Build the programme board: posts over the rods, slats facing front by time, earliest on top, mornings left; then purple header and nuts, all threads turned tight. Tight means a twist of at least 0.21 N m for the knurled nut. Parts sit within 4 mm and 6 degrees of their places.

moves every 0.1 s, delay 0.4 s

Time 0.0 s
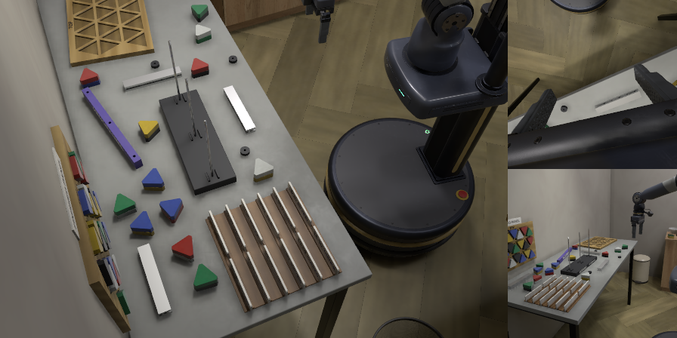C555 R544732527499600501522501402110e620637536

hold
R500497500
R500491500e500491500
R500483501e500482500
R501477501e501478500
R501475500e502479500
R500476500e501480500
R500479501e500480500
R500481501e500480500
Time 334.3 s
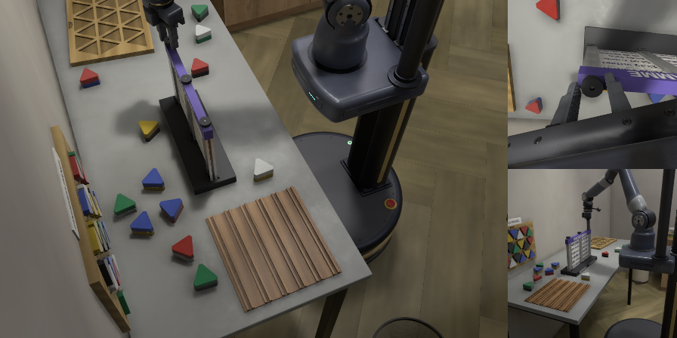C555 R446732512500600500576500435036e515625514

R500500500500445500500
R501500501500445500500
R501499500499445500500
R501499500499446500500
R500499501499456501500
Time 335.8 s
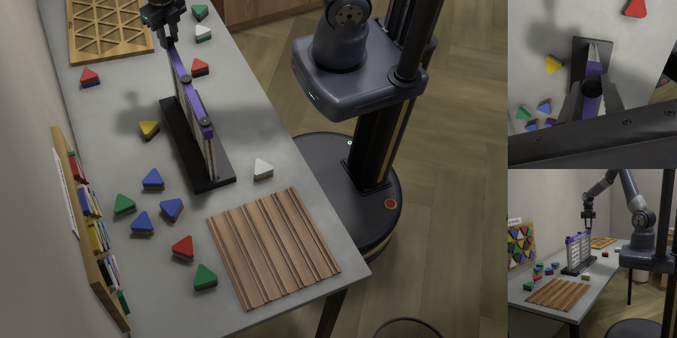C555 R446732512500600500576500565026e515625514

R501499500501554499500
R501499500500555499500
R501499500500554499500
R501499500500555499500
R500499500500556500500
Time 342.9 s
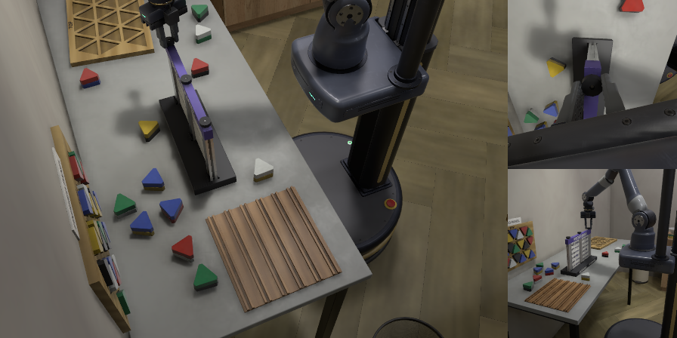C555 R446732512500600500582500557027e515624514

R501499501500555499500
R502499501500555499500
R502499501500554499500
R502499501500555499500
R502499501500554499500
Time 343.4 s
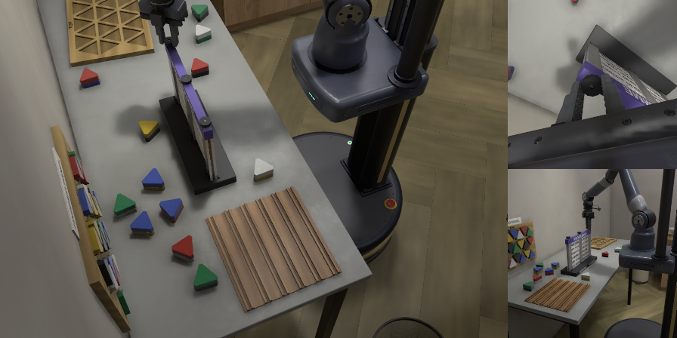C555 R446732512499600500591501459027e515624514

R502499500500555499500
R502499500499554499500
R502499500499555499500
R502499500499556499500
R502499500499555499500
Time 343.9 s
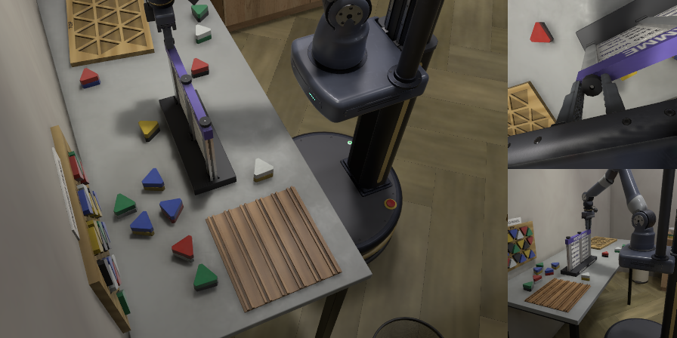C555 R446732512499600501512501401027e515624514

R502499500500554499500
R502499500500555500500
R502499499500554500500
R501499499500554500500
R501499499500555500500
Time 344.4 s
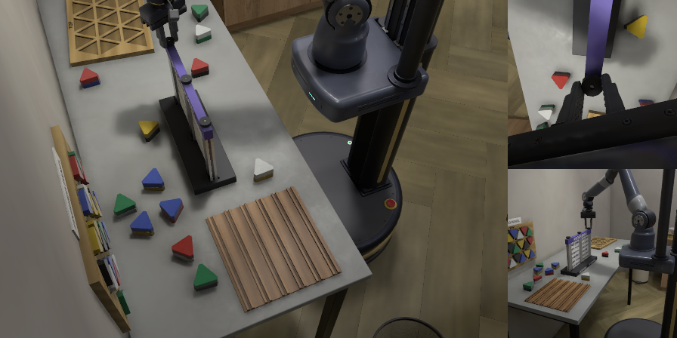C555 R446732512500600501421500438027e515624514

R501499499500556500500
R501499499500555499500
R501499500500552499500
R501499500500543500500
R501499500500531500500
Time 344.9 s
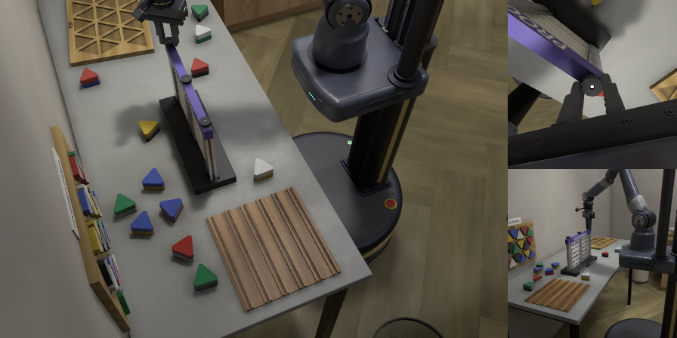C555 R446732512500600500406499535027e515624514

R501499500500517500500
hold
hold
hold
hold
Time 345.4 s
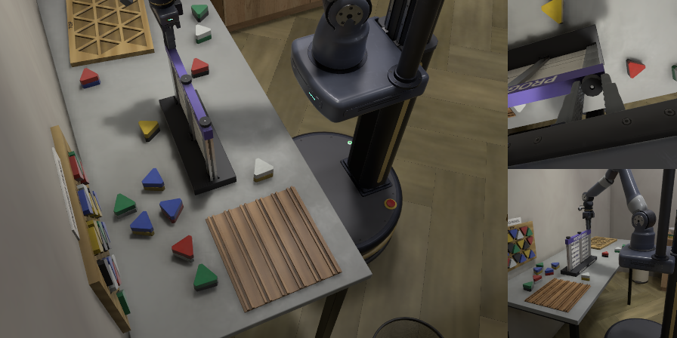C555 R446732512500600500464499593027e515624514

R500499500
hold
R500500500
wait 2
R500500500500492500510
R500500500500482500509
R501500500500467500500
R501499501500453500500
R501499501499447500500
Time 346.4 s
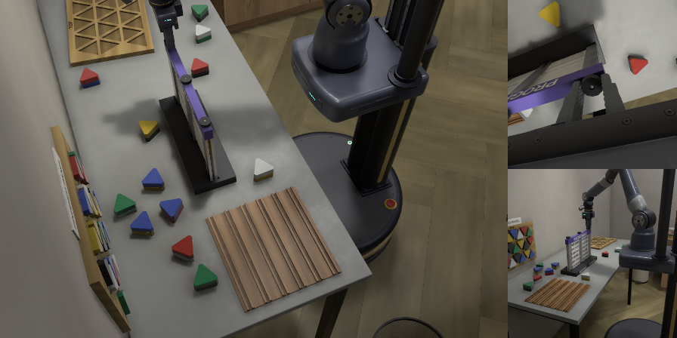C555 R446732512500600500468499595027e515624514

R501499500499445500500
R500500500500444500500
R500500500500444500500
R501500501500445500500
R501499501500444500500
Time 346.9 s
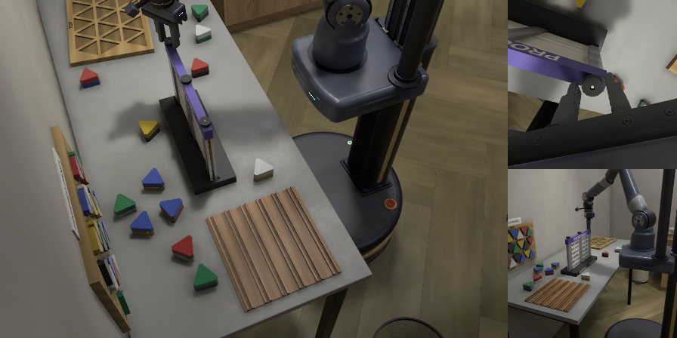C555 R446732512500600500412500547036e515624514

R501499500499444500500
R500499500499445500500
R500500501500445500500
R501500501500445500500
R501500500499445500500
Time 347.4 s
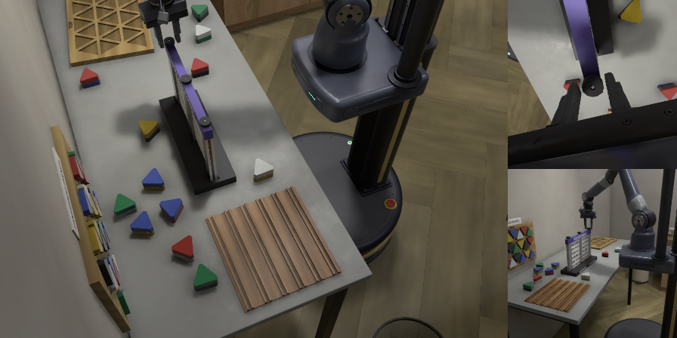C555 R446732512500600501416500446036e515625514

R501499500499444500500
R501499500500444501500
R500499500500444501500
R500500500500445500500
R501500501500445500500
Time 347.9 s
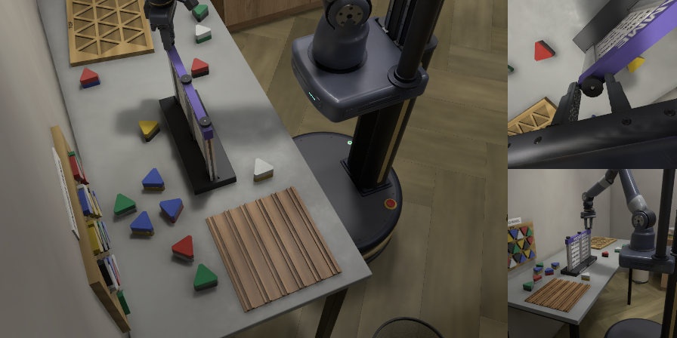C555 R446732512500600500502500400036e515625514

R501499501500445500500
R501499501499444500500
R500500500499444500500
R500500500500444500500
R501499500500444501500
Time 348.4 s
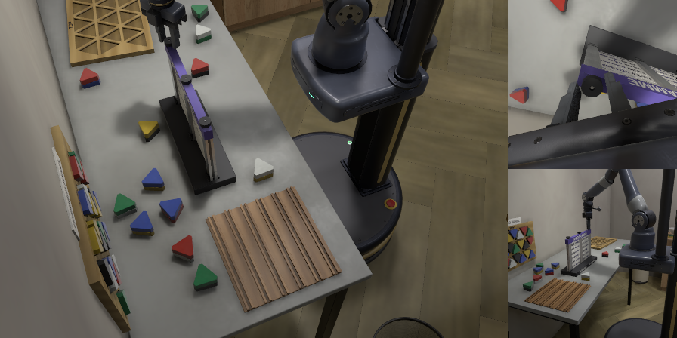C555 R446732512500600501587500451036e515625514

R501499500500444501500
R501500501500445500500
R501500500500446500500
R500499500499456500500
R500499500499471500464
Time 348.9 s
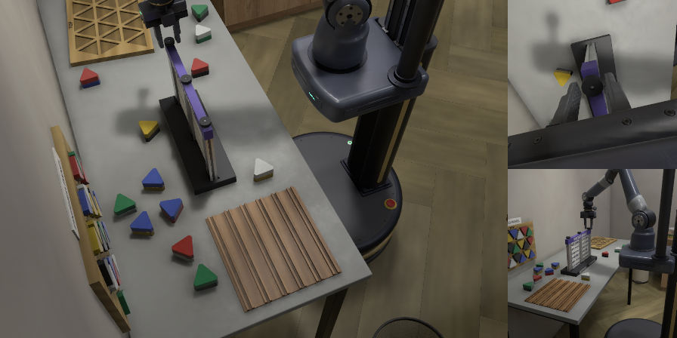C555 R446732512500600500586500551036e515625514

R501500501500495500500
R501500501500518500500
R501499500500537500500
R501499500501549500500
R501499500501554500500
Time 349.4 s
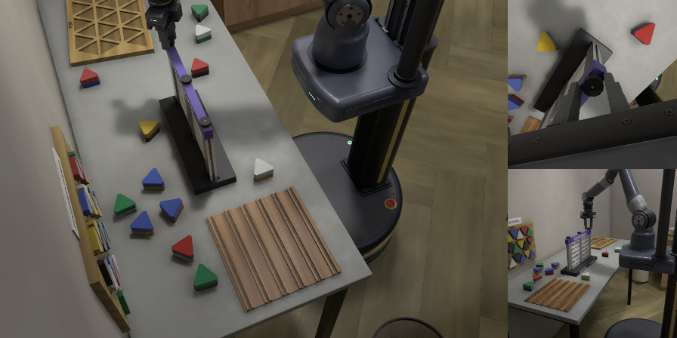C555 R446732512500600500528500596029e515625514

R501499500500556500500
R501499500500556500500
R501499500500555499500
R501499500500554499500
R501499500500556499500
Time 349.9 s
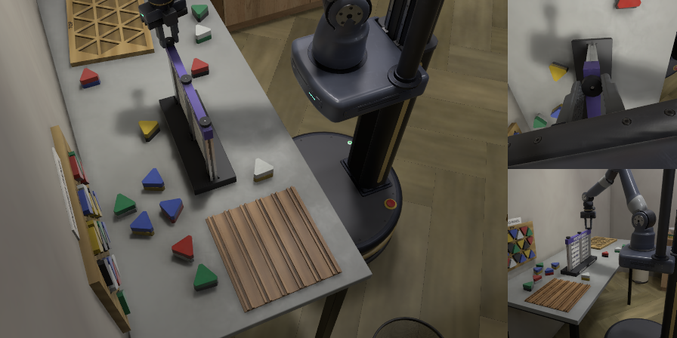C555 R446732512500600500587500549026e515624514

R501499500500555499500
R501499500500555499500
R501499500500555499500
R501499500500554499500
R501499500500556499500
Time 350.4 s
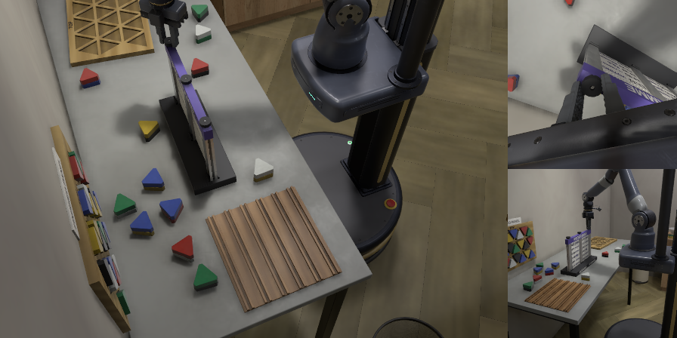C555 R446732512499600500587501450026e515624514

R501499500500555499500
R501499500500556500500
R501499500500555500500
R501499500500555500500
R501499500500554500500
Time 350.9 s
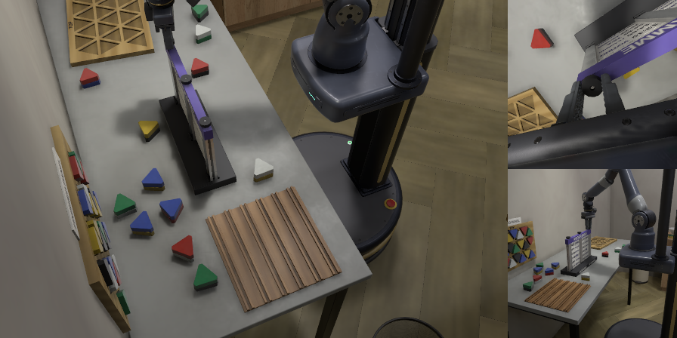C555 R446732512500600500502500400026e515624514

R501499500500556499500
R501499500500556499500
R501499500500555499500
R501499500500555499500
R501499500500556499500
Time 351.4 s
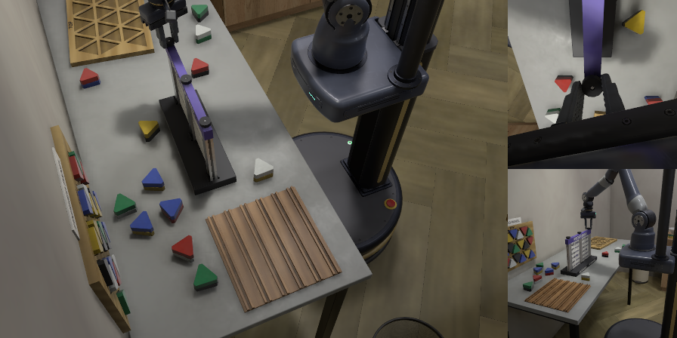C555 R446732512500600500416500446026e515624514

R501499500500554499500
R501499500500554499500
R501499500500553499500
R501499500500543499500
R501499500500532499500
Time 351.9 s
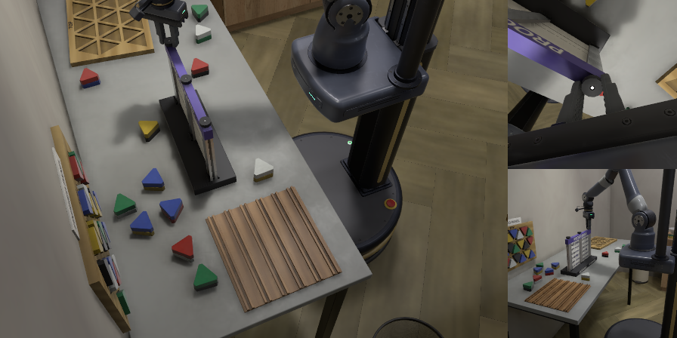C555 R446732512499600500411499545026e515624514

R501499500500517499500
hold
R501499500500501500500
hold
hold
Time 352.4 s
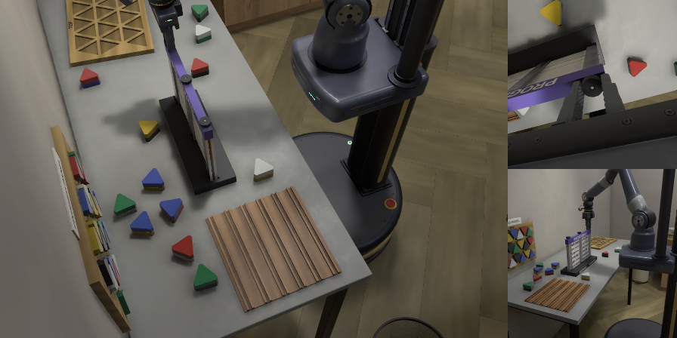C555 R446732512500600500468499595026e515624514

R501499500500492500510
R501499500500482500500
R501499500500467500500
R501499501499453500500
R500499501499446500500
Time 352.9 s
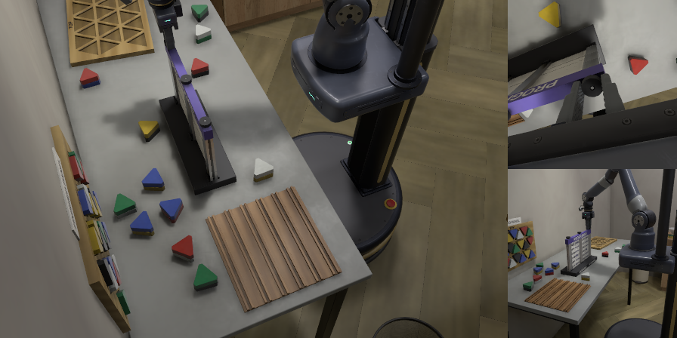C555 R446732512500600501468499595026e515625514

R500499501500445500500
R501500500500444500500
R501500500499445500500
R501500500499444500500
R500499501500444501500
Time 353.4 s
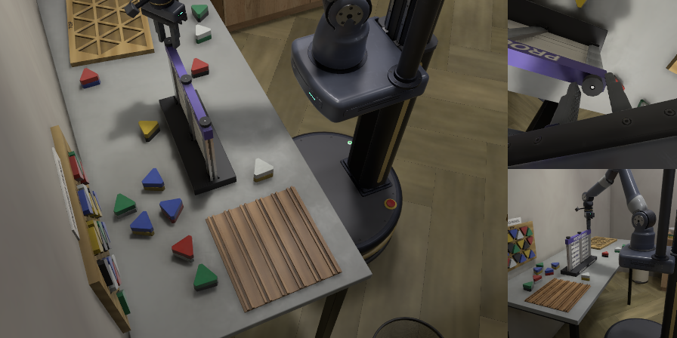C555 R446732512500600500411500546036e515625514

R500499501500444501500
R501499500500444500500
R501500500500445500500
R501500500499445500500
R501499501499444500500
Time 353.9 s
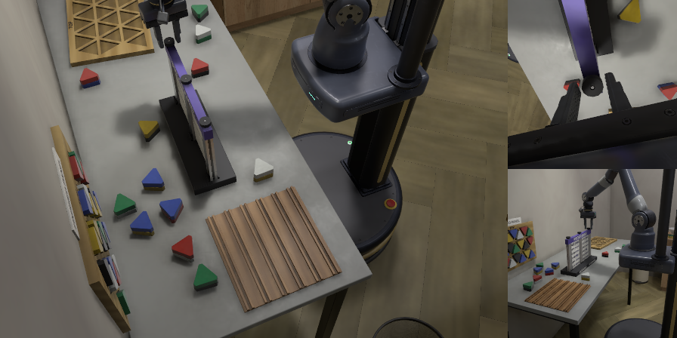C555 R446732512500600500415500447036e515624514

R500499501500445500500
R500499500500444500500
R501500500500444500500
R501500500500444500500
R501500500500445500500
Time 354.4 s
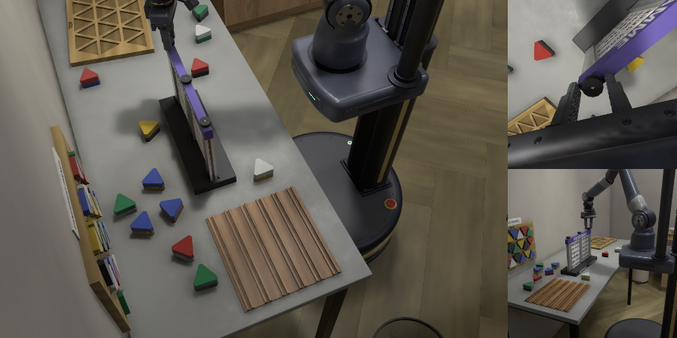C555 R446732512500600500502500400036e515624515

R500499501499444500500
R500499501499444501500
R501500501500444501500
R501500500500444500500
R501499500500444500500
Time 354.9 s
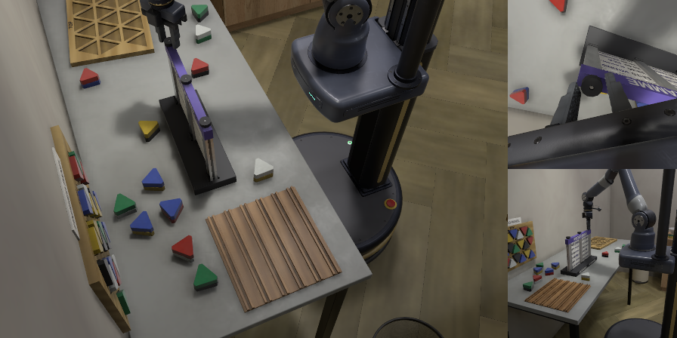C555 R446732512500600501587500451036e515625514

R500499500499445500500
R501499500499445500500
R501500501500447501500
R501500501500457501500
R500499500500471500464
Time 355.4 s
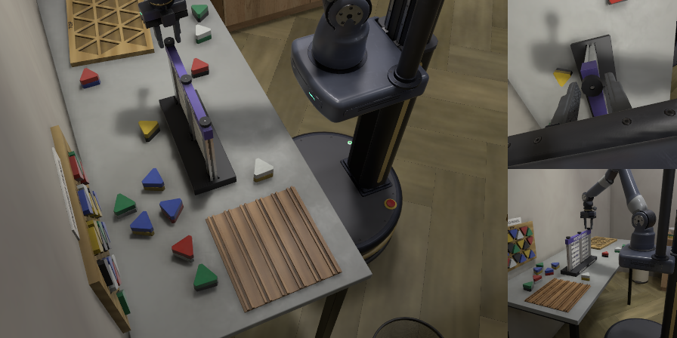C555 R446732512500600500586500552036e515625514

R500499500500495500500
R501500500500517500500
R501500500500537500500
R501500500500549500500
R501500500500555500500
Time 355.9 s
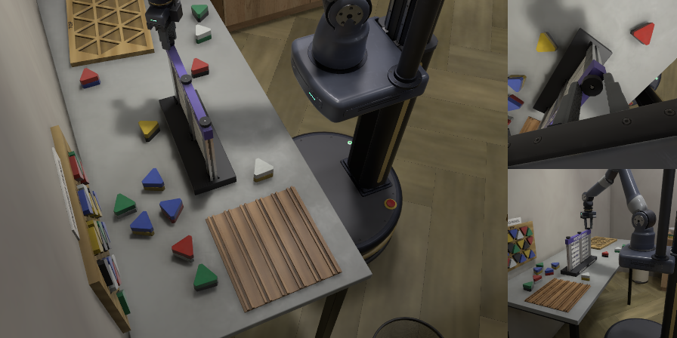C555 R446732512500600500528500596028e515625514

R501500500500554500500
R501500500500555499500
R501500500500555499500
R501500500500555499500
R501500500500555499500
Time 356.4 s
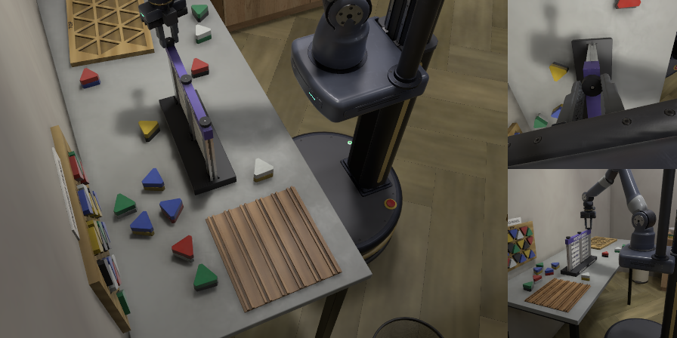C555 R446732512500600500588500548026e515624514

R501500500500555499500
R501500500500556499500
R501500500500555499500
R501500500500555499500
R501499500500556500500
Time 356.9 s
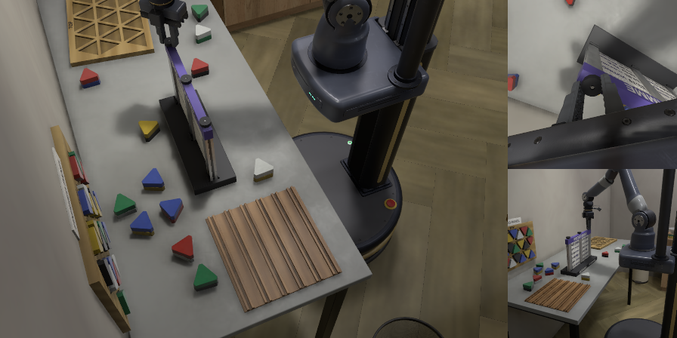C555 R446732512499600500587501450026e515624514

R501499500500555500500
R501499500500554500500
R501499500500555500500
R501499500500555500500
R501499500500555500500
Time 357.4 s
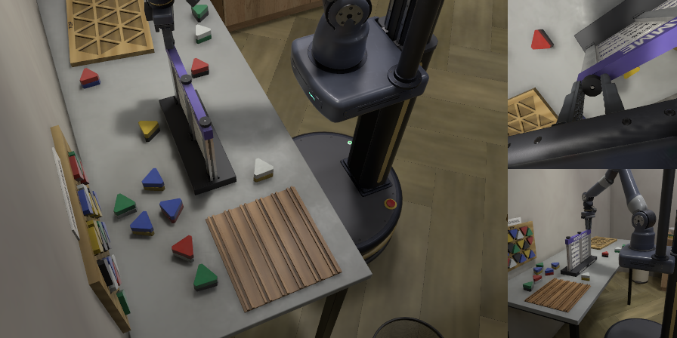C555 R446732512500600500501500400025e515624514

R501499500500555499500
R501499500500556499500
R501499500501555499500
R501499500501555499500
R501499500500555499500
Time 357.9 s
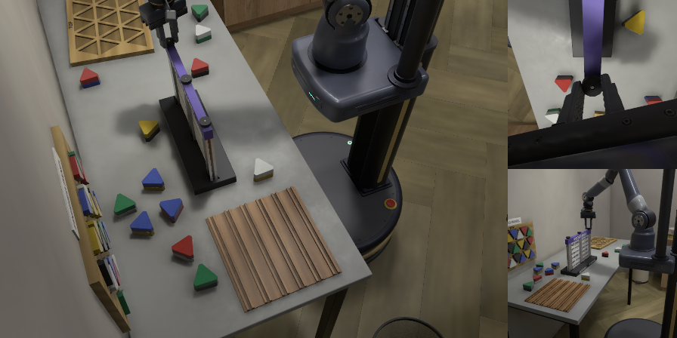C555 R446732512499600500416500446025e515624514

R501499500500495500500
hold
hold
hold
hold
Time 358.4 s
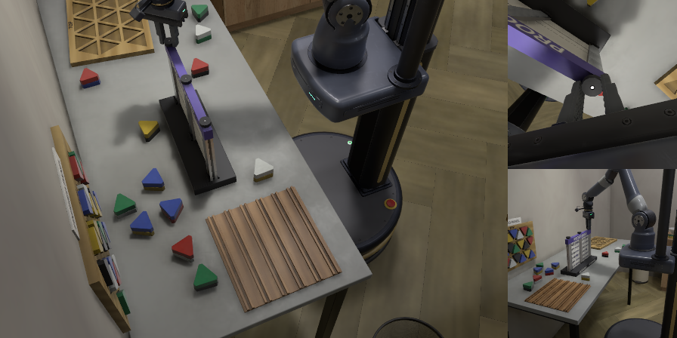C555 R446732512500600501406500534025e515624514

R501499500500502500500
R501499500500505500500
hold
hold
hold
R501499500500502500515
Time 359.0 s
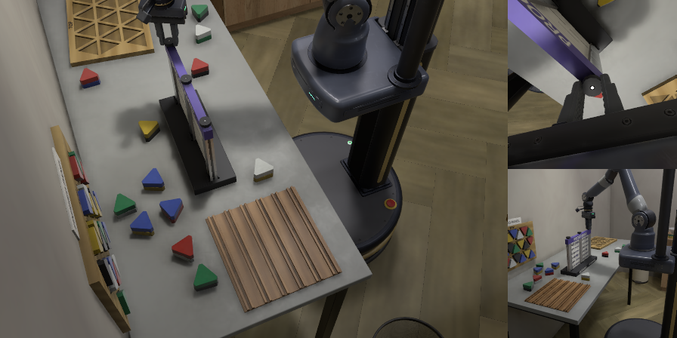C555 R446732512500600501401499512025e515624514

hold
hold
hold
hold
hold
R500495501
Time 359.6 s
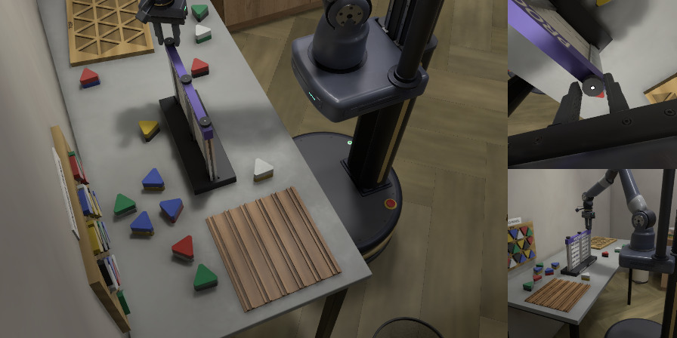C555 R446732512500600501401499515037e515624514

R500486501
R503477501500500500503
R507472501
R517473502500500500511
R530478503
R540481504500500500513
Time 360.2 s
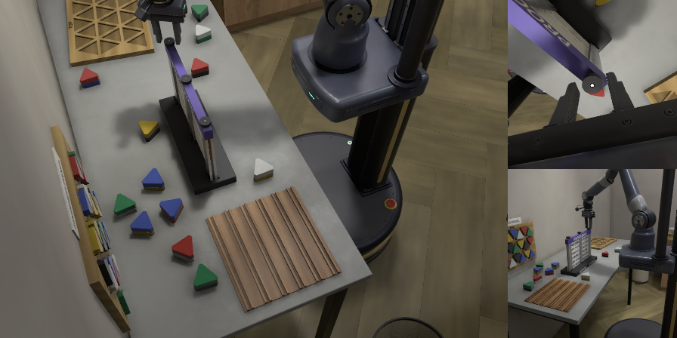C555 R446729512500600501401499515040e516624514

R543484504
R539487504500500500508
R529490503
R518493502
hold
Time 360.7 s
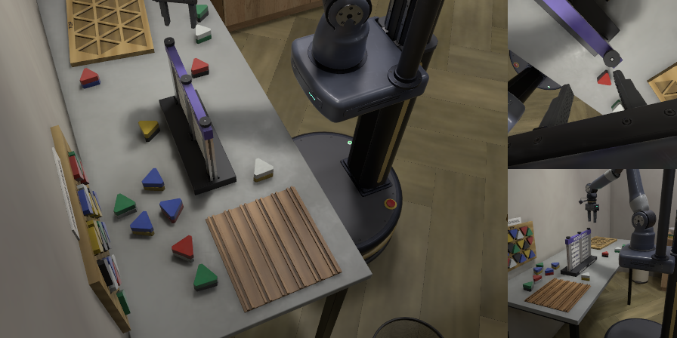C555 R458716513499600501401499515062e532617515

hold
R500500500
hold
hold
hold
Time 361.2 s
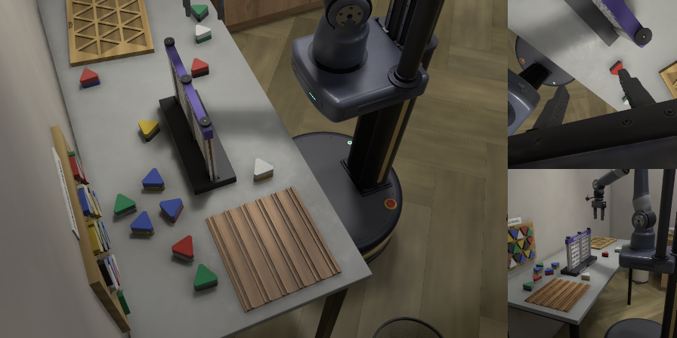C555 R471712514499600501401499515070e546614516

hold
hold
hold
hold
hold
